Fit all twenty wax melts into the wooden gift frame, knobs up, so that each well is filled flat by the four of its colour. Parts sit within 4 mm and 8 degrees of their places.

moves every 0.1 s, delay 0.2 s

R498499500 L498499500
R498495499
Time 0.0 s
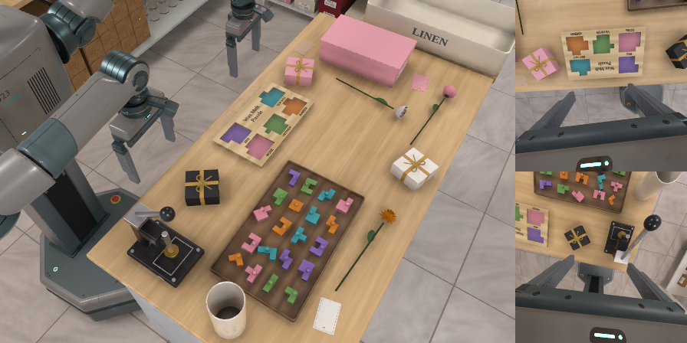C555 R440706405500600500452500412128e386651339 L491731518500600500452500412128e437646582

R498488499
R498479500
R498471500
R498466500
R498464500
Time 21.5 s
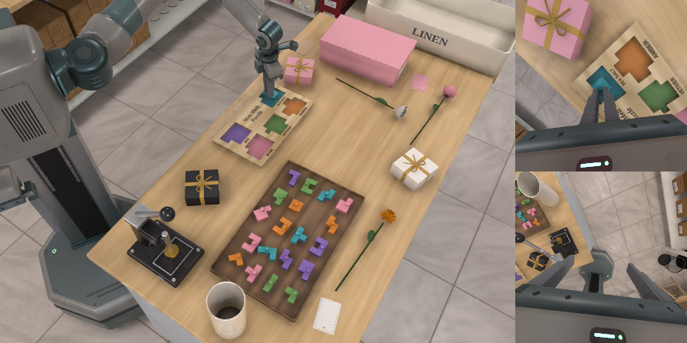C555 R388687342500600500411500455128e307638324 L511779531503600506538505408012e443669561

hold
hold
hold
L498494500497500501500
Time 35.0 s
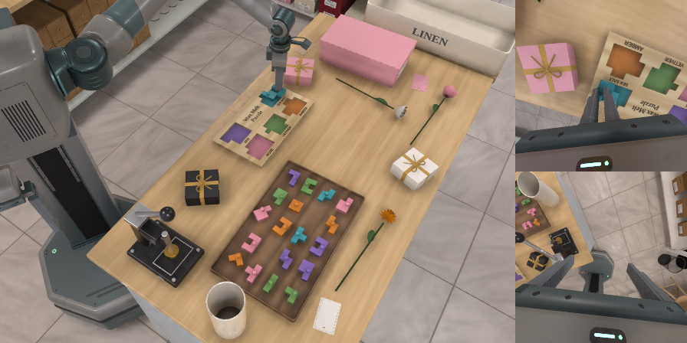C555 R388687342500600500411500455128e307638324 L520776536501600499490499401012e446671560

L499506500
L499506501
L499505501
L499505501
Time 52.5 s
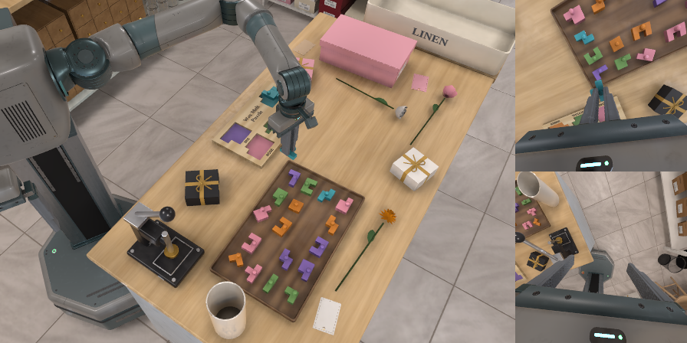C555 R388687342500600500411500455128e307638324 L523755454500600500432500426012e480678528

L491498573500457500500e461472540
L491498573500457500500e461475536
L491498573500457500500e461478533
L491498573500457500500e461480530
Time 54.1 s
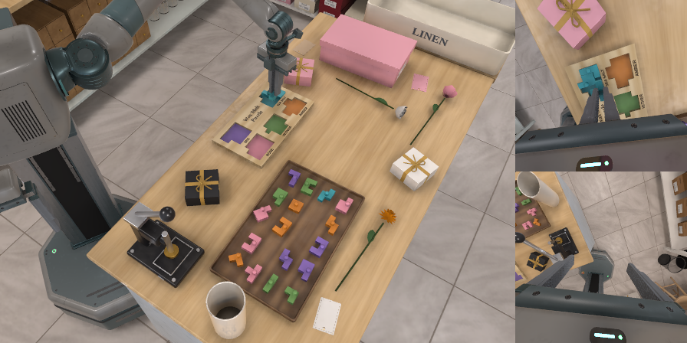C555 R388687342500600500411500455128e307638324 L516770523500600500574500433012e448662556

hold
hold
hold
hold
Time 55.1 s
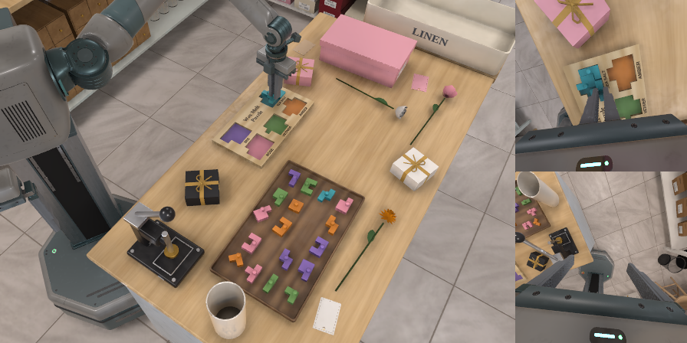C555 R388687342500600500411500455128e307638324 L516773523500600500575500434012e449663556

L499506500
L499507500
L499507500
L499507500
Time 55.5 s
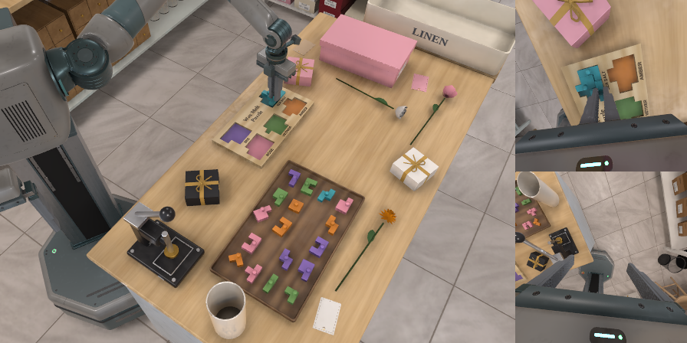C555 R388687342500600500411500455128e307638324 L516776523500600500575500434012e450664555

L498506500
L498506501
L498504501
L499502501
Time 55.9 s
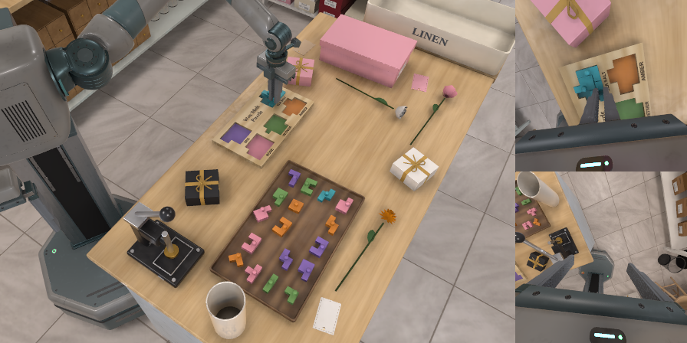C555 R388687342500600500411500455128e307638324 L516778523500600500575500434012e451665555

hold
L499500500
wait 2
L499500500500500500510
L499500500500500500508
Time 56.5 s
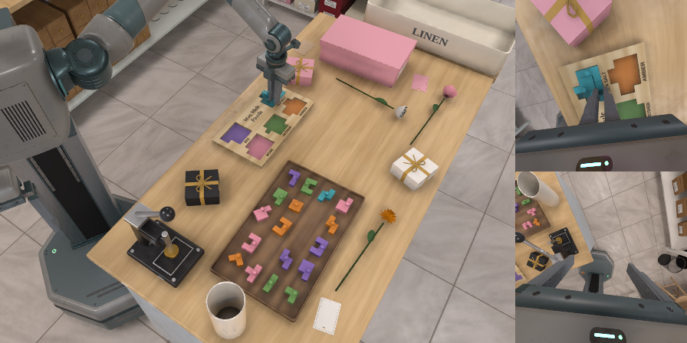C555 R388687342500600500411500455128e307638324 L516779523500600500575500434012e452665555

hold
hold
L499497501
L499490501
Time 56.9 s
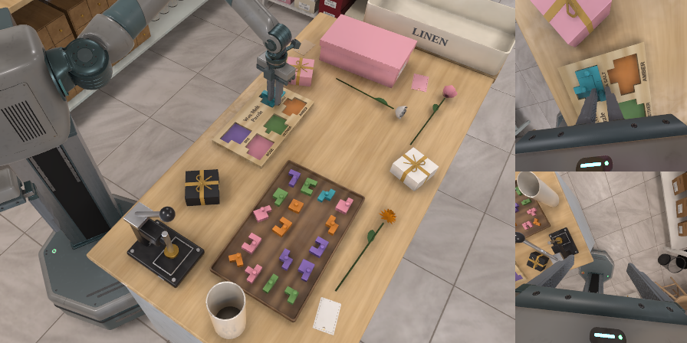C555 R388687342500600500411500455128e307638324 L516779523500600500575500434020e452665555

L499481499500501500500
L502470492500504500500
L506465481500508500504
L512469463500512500500
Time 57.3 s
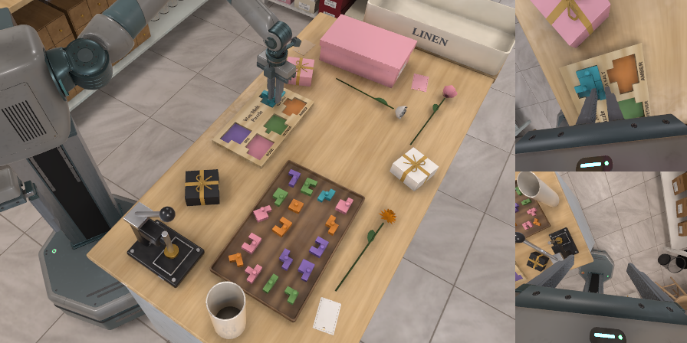C555 R388687342500600500411500455128e307638324 L516775522500600500574500433020e451663555

L518477448500514500500
L523487437500515500500
L525494433500516500500
L525497431500516500500
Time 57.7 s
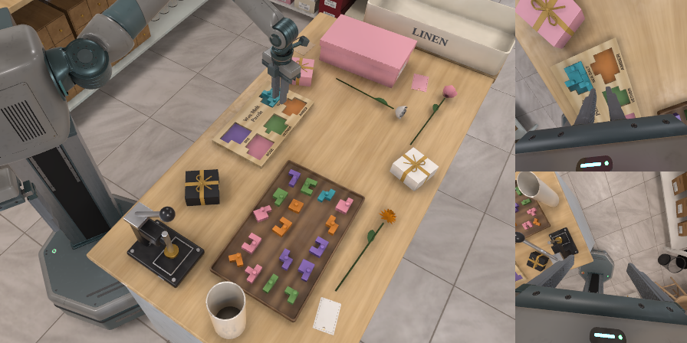C555 R388687342500600500411500455128e307638324 L522766508500600500564500423024e457662550

L525498431500516500500
L524499431500516500500
L525499431499516499500
L525499431499516499500
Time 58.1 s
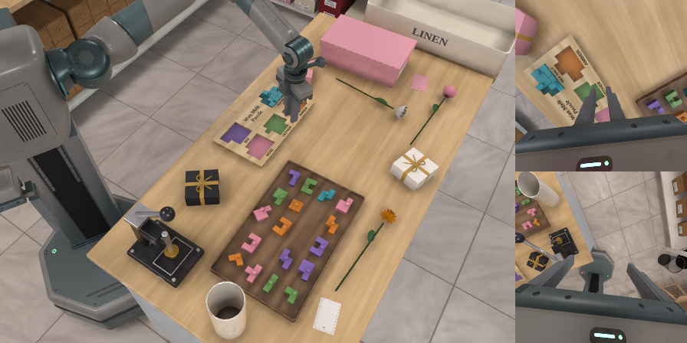C555 R388687342500600500411500455128e307638324 L530766486499600501550501413024e470669539

L525499431499516499500
L525499431500516500500
L525499431500516500500
L524499431500516499500
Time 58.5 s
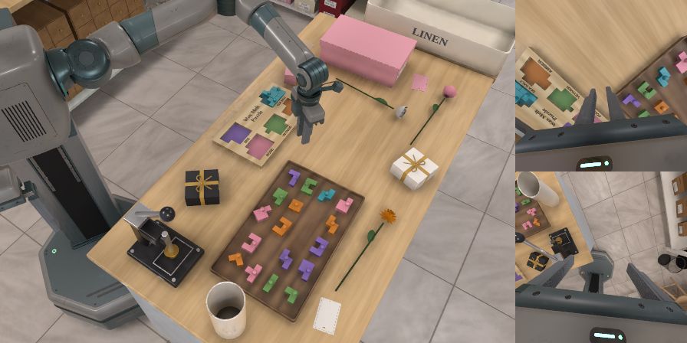C555 R388687342500600500411500455128e307638324 L539766464500600500533500406024e482679525

L523499433500516499500
L522500438500515499500
L520502444500513499500
L517506452500511499500
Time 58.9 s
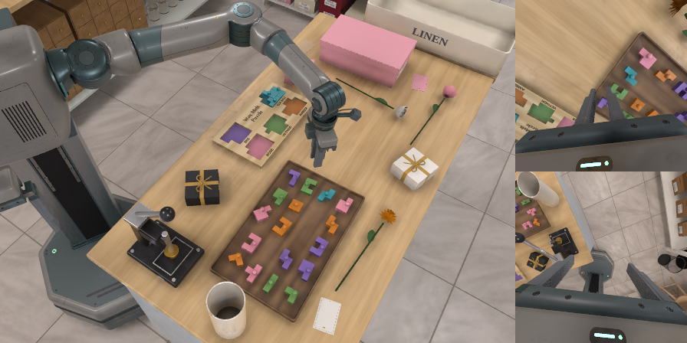C555 R388687342500600500411500455128e307638324 L547766442499600500516500401024e492692507

L513510460500510499500
L508515473500508499500
L505517483499506499500
L502515492
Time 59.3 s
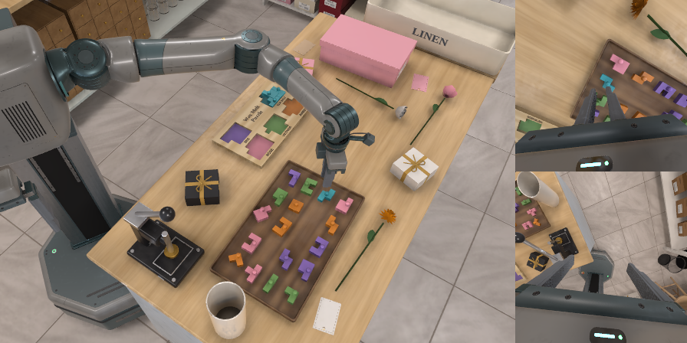C555 R388687342500600500411500455128e307638324 L552769428499600500504501400024e496700492

L500511497
hold
hold
hold
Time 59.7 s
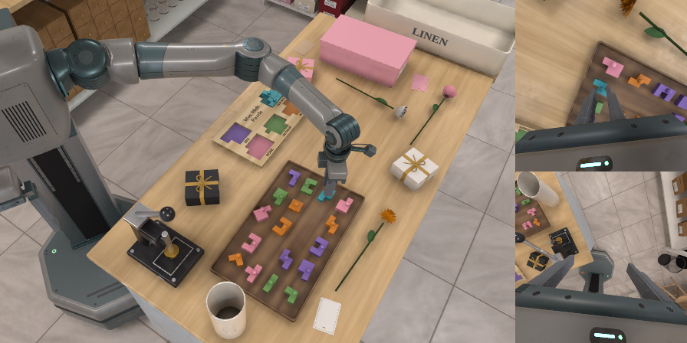C555 R388687342500600500411500455128e307638324 L553774426500600500501500400024e496702490

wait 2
L498500501
L498505500
L498510499500500500496
L498512499
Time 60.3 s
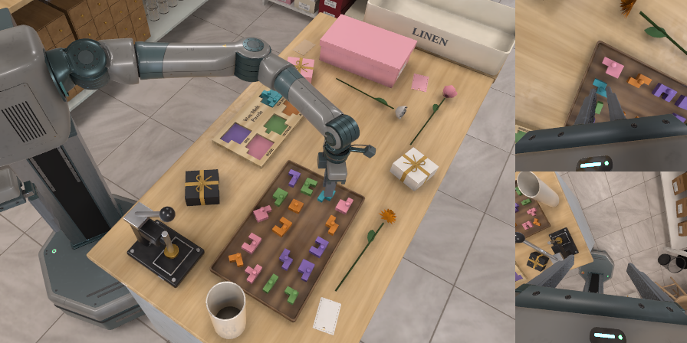C555 R388687342500600500411500455128e307638324 L553774426500600500501500400024e496702490

L499511500
L499508500
hold
hold
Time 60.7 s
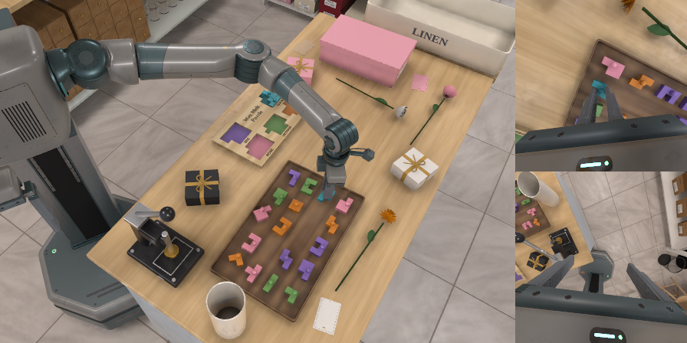C555 R388687342500600500411500455128e307638324 L553778426500600500501500400020e496704489

L498500501500500500488
hold
hold
hold
